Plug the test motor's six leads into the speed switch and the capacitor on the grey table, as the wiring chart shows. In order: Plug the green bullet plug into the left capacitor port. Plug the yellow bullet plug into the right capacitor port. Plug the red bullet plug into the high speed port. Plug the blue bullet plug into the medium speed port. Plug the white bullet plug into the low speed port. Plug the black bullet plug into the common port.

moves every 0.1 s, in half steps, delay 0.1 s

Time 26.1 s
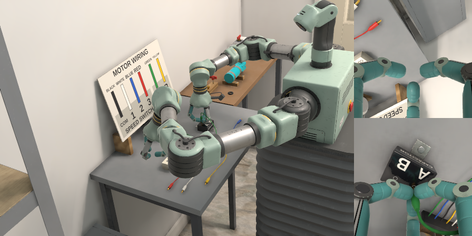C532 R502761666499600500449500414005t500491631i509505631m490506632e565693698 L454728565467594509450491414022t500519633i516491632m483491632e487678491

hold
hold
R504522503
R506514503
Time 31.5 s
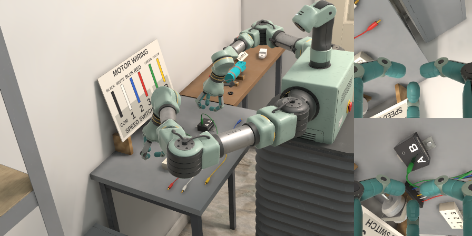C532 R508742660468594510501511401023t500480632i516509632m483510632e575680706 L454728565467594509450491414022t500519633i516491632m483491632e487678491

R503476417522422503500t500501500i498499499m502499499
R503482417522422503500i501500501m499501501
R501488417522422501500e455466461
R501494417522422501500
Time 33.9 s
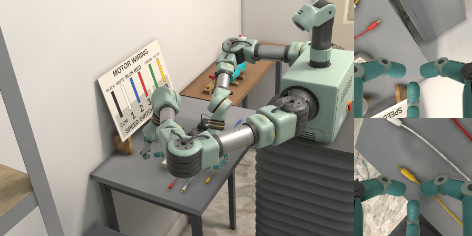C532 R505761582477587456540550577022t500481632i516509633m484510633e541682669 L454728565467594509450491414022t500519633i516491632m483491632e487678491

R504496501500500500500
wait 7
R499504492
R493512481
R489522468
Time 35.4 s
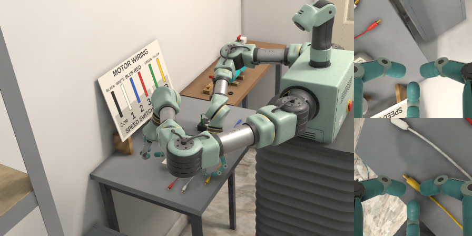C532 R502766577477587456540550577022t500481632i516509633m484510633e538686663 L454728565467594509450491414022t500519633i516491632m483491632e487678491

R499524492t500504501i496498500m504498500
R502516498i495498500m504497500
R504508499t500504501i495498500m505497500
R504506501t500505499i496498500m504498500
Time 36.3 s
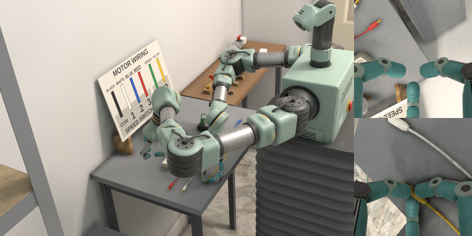C532 R501770574477587456539550577009t500488632i511506632m489506632e538690660 L454728565467594509450491414022t500519633i516491632m483491632e487678491

Rm505499498
hold
R502502498
R502496498
R504488499
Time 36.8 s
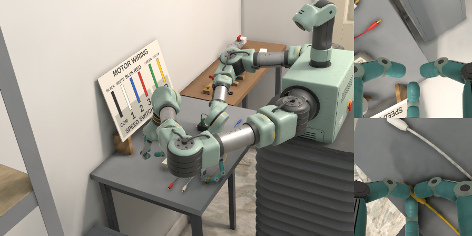C532 R501770575477587456540550577008t500488631i510504632m489505632e538690660 L454728565467594509450490414022t500519633i516491632m483491632e487678491

R504480501
R504466501i495500497m506499497
R504456503
R504444501
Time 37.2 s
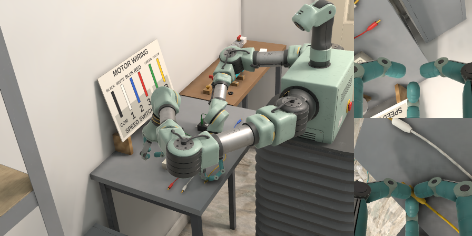C532 R501767574477587456540550577007t500489631i510505632m489505632e538689661 L454728565467594509450491414022t500519633i516491632m483491632e487678491

R504440501e497456504
R504454499e498464498
Rt500499501
hold
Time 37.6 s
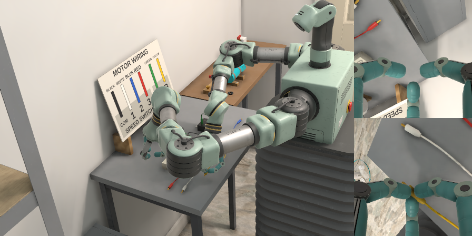C532 R501759575477587456540550577007t500489631i510505632m489505632e538682662 L454728565467594509450490414022t500519633i516491632m483491632e487678491

hold
hold
R506484529504508499500
R507468560510516500500m506500496
R508450594518526499500i494499496
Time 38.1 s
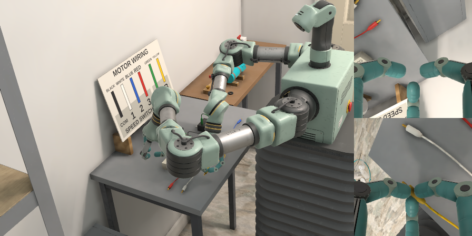C532 R501758575477587456540549577008t500488632i510505632m489505632e538680662 L454728565467594509450491414022t500519633i516491632m483491632e487678491

R511440613522532499500
R512436621525536498500
R511436625525536498500
R511436625525536496500
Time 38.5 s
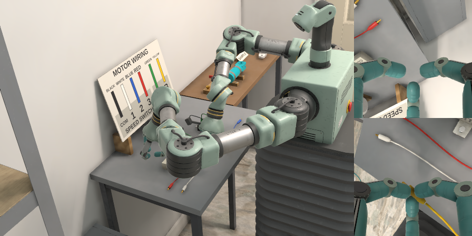C532 R502750593471591471553541574008t500488632i510505632m489505632e543668670 L454728565467594509450491414022t500519633i516491632m483491632e487678491

R511438627525536494500e547416536
R510442629524538488500e546422529
R510452631525538482500
R506466630523536469500
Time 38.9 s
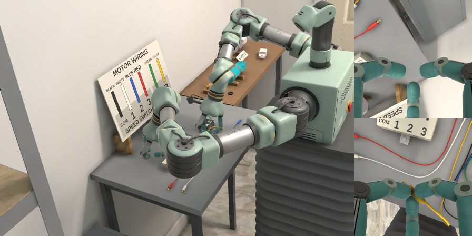C532 R503740614471595490569529566008t500488632i510505632m489505632e551654677 L454728565467594509450491414022t500519633i516491632m483491632e487678491

R504482628521534457500
R503494622518534446500i494500496
R504500618517532442500
R505504614515532442500
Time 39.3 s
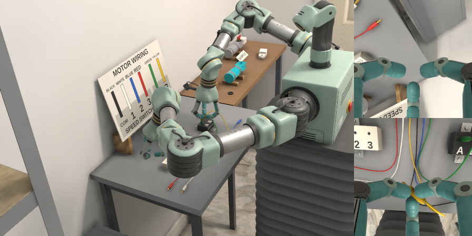C532 R505736637491599506585504552008t500488632i510505632m489505632e555648679 L454728565467594509450490414022t500519633i516491632m483491632e487678491

R505506612515530442500
R505508614515532442500i494499496e454552458
R505512612515530444500e448578460
R504530604512528447500e444606457
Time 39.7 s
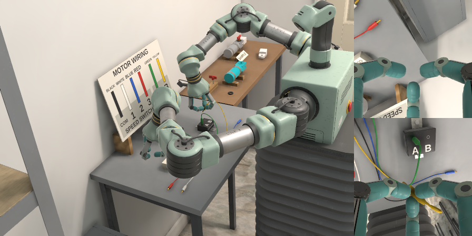C532 R506737656527595513589470535008t500488632i510505632m489505632e550652674 L454728565467594509450491414022t500519633i516491632m483491632e487678491

R505550588511524453500e446630453
R505570559509516469500e459628463
R505580531e473618480
R506574511503502494500e487594490
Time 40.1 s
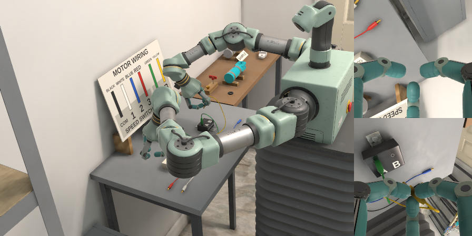C532 R507744671554583512581445519008t500488632i510505632m489505632e542670668 L454728565467594509450490414022t500519633i516491632m483491632e487678491

R508560503e490570488
R506536501m506499496
hold
R504504499
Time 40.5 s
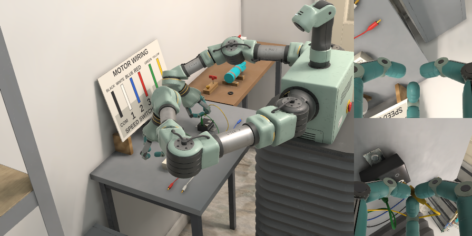C532 R507755673557581512579442518008t500488632i510505632m489505632e540682668 L454728565467594509450490414022t500519633i516491632m483491632e487678491

hold
hold
hold
hold
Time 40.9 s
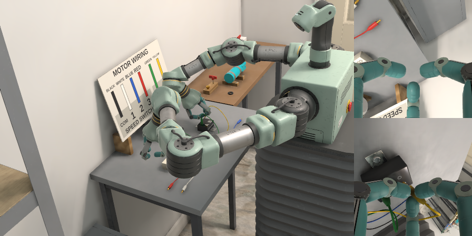C532 R507756673556582512580442518008t500488632i510505632m489505632e540682667 L454728565467594509450491414022t500519633i516491632m483491632e487678491

hold
R506496501
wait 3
R504508499
R502516498
R505520497
R509514495
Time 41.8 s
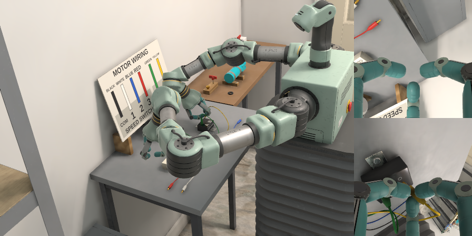C532 R507757673556582512580442518008t500488632i510505632m489505632e540683667 L454728565467594509450491414022t500519633i516491632m483491632e487678491

R510508498
R510504500
R508504499
R506502499500502502500
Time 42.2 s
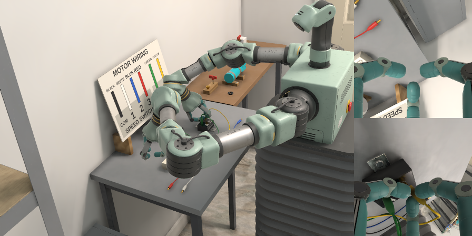C532 R507760672556582513580442518008t500488632i510506632m489506632e540685667 L454728565467594509450491414022t500519633i516491632m483491632e487678491

R506502499498502510500
R504500501495500517500
R502500500494500523500
R500498502494500527500
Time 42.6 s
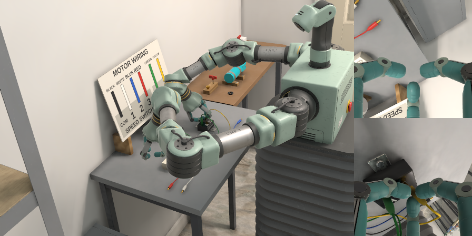C532 R507760672553584512582446518008t500488631i510507632m489506632e542683671 L454728565467594509450491414022t500519633i516491632m483491632e487678491

R498498500493500529500t500502499i496497498m504497498
R496498499493500529500m504497498
R496498499493500529500
R496498499494500527500
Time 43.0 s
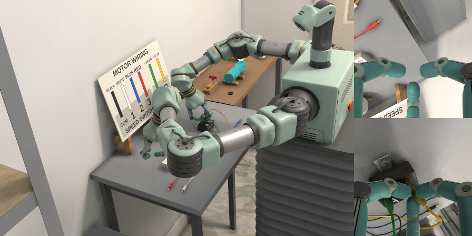C532 R507760672539592509589460520008t500489631i510506632m489506632e548680681 L454728565467594509450490414022t500519633i516491632m483491632e487678491

R498498502495500521500
hold
hold
hold
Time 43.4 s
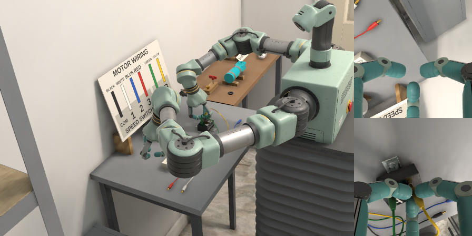C532 R505760672528596506594472521007t500490631i511505632m489505632e553680687 L454728565467594509450491414022t500519633i516491632m483491632e487678491

hold
hold
R502502500t500501499i494498497m506498497
R502504500t500502498i493497495m508497495
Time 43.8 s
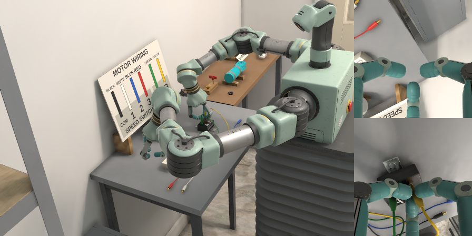C532 R505760672527596506594472521007t500490631i511505632m489505632e553680688 L454728565467594509450491414022t500519633i516491632m483491632e487678491

R500506500
R500508500
R502510500
R504510501
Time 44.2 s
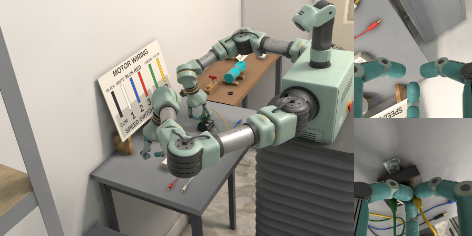C532 R505761672527596506594472521005t500491629i511504631m489504631e553680687 L454728565467594509450491414022t500519633i516491632m483491632e487678491

R504508501
hold
hold
R504500501i494498497m506498497
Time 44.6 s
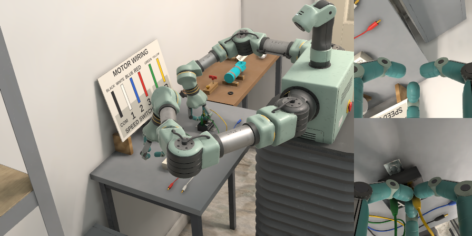C532 R505762672527596506594472521005t500491629i511504631m489504631e553681687 L454728565467594509450491414022t500519633i516491632m483491632e487678491

R504498501500500502500i498499499m502499499
R506496501498500510500t500499500i501500500m499500500
R506494501495500519500t500498500i502501500m498501500
R508492501494500527500t500498500
R508490501493500531500
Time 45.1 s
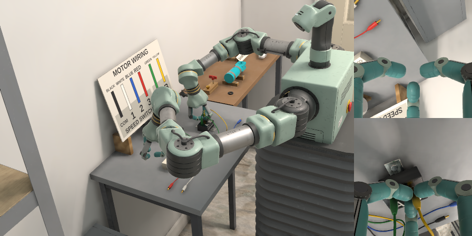C532 R505762672523597505595477521007t500490629i512504631m488504631e555681690 L454728565467594509450491414022t500519633i516491632m483491632e487678491

R508490501493500531500
R508490501491500529500t500498502i500501501m500501501
R506492501495500521500t500497502i500502501m500502501
hold
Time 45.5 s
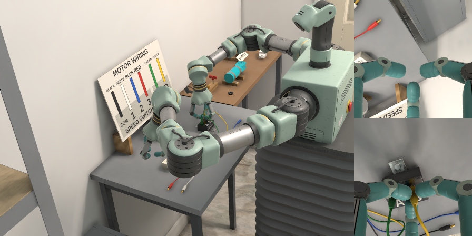C532 R505761672505600502597494522010t500489630i512505631m487505631e564681698 L454728565467594509450490414022t500519633i516491632m483491632e487678491

Rt500498501
Rt500503502i497499501m503499501
Ri496498501m504499501
Rt500504500m504498500
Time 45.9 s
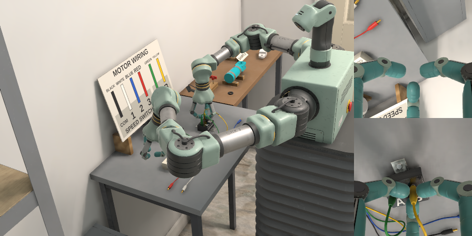C532 R505760672500600500598500522011t500487632i512506632m488507632e567682701 L454728565467594509450491414022t500519633i516491632m483491632e487678491

R504498501t500505500i500501500m501500500
Rt500507495i491495492m509495492
Rt500513489i482490483m518490483
Rt500514487i479487479m521487479
